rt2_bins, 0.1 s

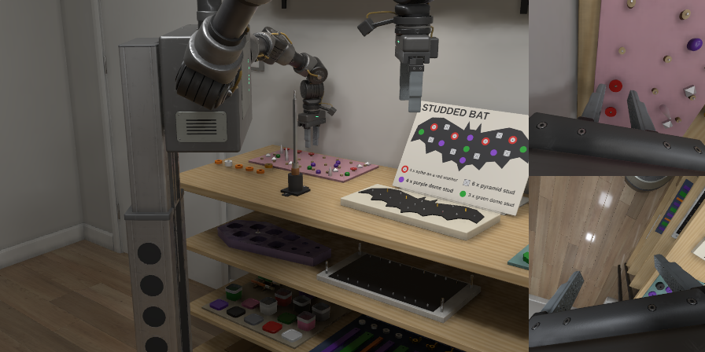R 477 -416 450, 0 0 -100, 0 100 0, 110. L 304 795 59, 0 0 -100, -64 -77 0, 35. Base. Camera 286 -1647 679, -6 95 -29, 100 6 -2

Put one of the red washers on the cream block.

0 128 128 128 128 128 128 0 127 129 122 128 128 128 174 128 128 128
